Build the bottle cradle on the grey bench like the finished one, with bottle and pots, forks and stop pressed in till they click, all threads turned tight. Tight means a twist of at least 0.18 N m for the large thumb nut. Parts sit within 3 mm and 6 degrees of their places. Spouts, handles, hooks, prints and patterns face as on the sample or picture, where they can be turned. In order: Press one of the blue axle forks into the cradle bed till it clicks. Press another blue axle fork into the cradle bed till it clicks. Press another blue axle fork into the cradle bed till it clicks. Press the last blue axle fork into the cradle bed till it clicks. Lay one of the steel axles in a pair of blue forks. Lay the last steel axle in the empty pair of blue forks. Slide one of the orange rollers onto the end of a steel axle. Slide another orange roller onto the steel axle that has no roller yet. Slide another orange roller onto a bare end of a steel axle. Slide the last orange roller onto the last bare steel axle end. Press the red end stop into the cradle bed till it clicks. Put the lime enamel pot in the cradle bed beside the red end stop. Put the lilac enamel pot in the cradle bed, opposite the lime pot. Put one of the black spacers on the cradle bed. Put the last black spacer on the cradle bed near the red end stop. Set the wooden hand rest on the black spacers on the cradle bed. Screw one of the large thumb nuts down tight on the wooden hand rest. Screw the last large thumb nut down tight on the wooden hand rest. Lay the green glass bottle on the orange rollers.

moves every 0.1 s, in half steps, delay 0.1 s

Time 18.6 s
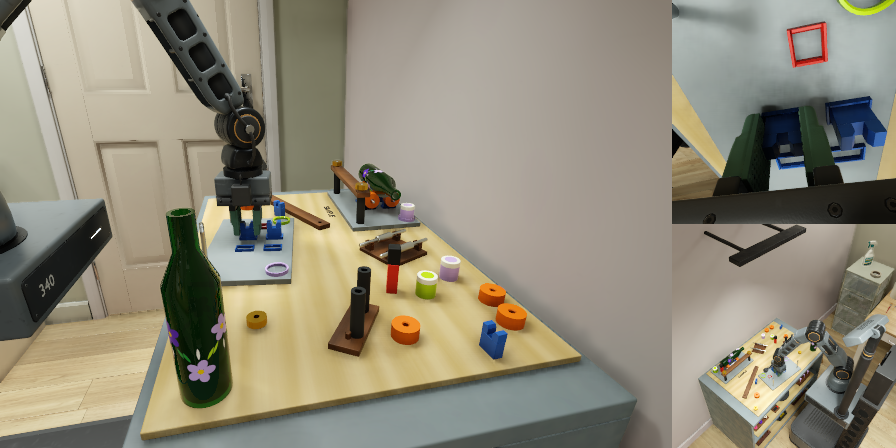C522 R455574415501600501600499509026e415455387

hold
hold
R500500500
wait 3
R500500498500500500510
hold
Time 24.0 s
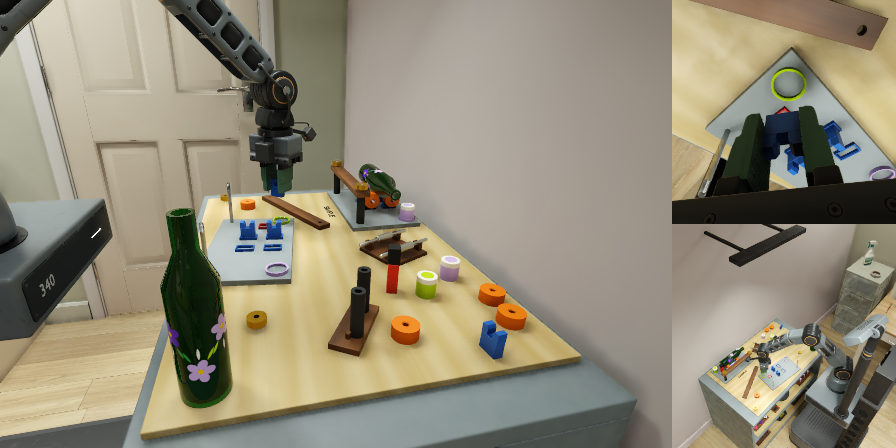C522 R467558435500600501591501458026e415459393

R511500407500462500500
R509514411500462500500
R505526416498462500500
R502538426498464498500
R500546438500466498500
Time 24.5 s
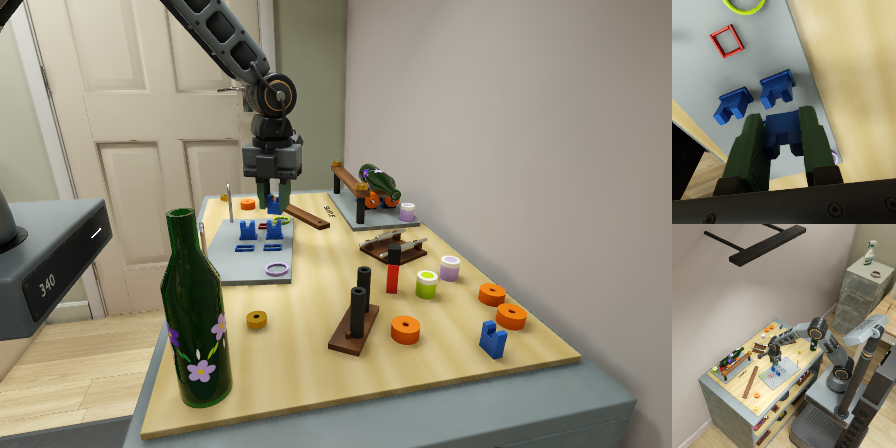C522 R469562410500600501600500494026e416454381

R499544454500474498500
R498534470498482498500
R499520486498490498500
R500508496500496500500
hold
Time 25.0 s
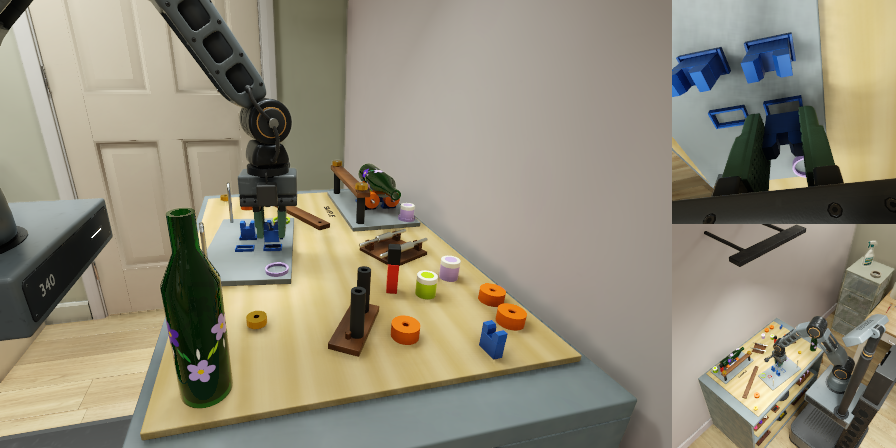C522 R469570403501600500600499509026e419456380

hold
R500506500
R500514500
R500518500
R500518500
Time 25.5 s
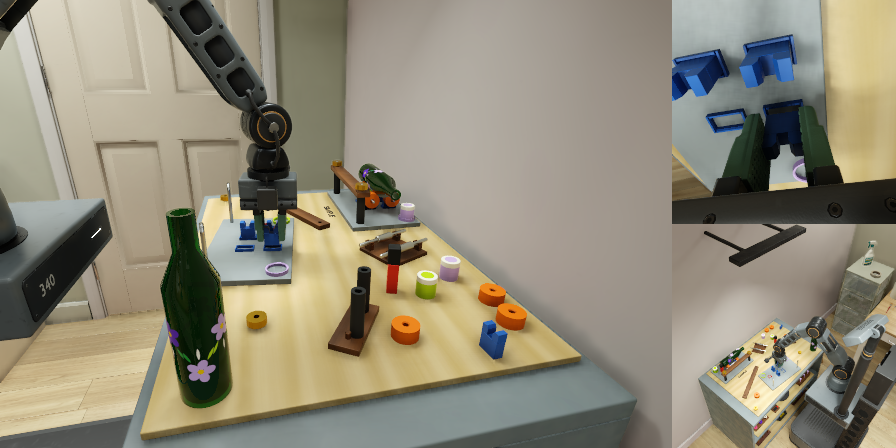C522 R469572403501600500600499509026e420456380

R500518500
R500520500
R500526500
R500534500
R500536498
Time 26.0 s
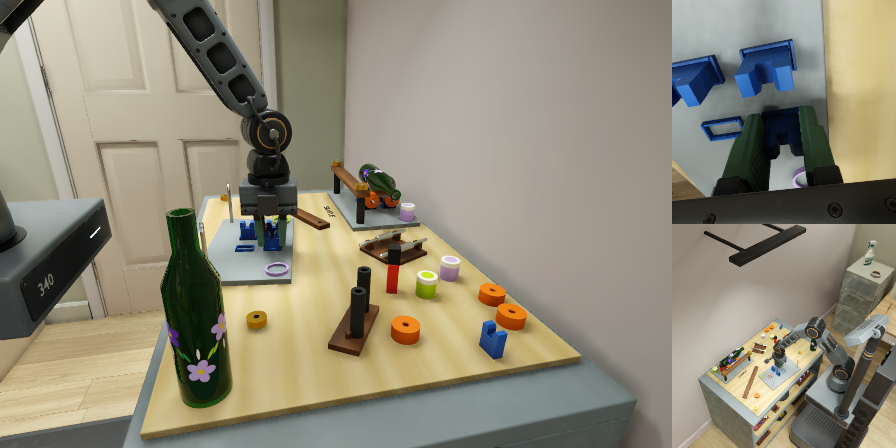C522 R469574404501600500600499509026e422458381

hold
R500524498
R500512498
R500504498
R500496498
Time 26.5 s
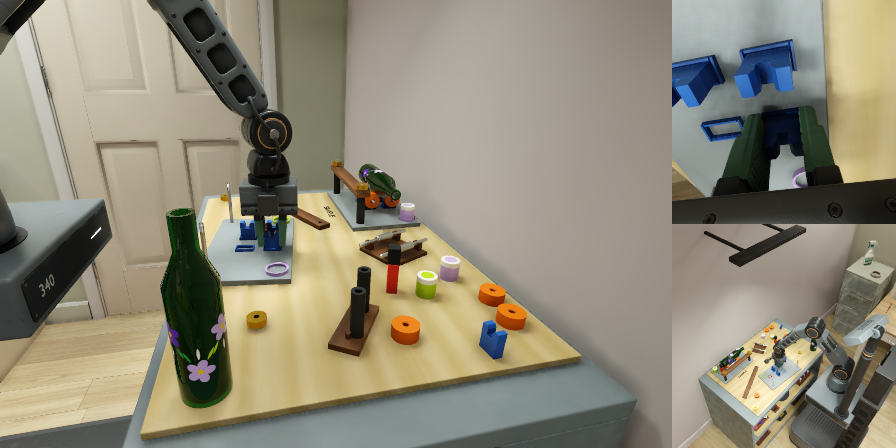C522 R469574404501600501600499509026e422458381

hold
hold
R500500500
hold
hold
hold
R500500498500500500510
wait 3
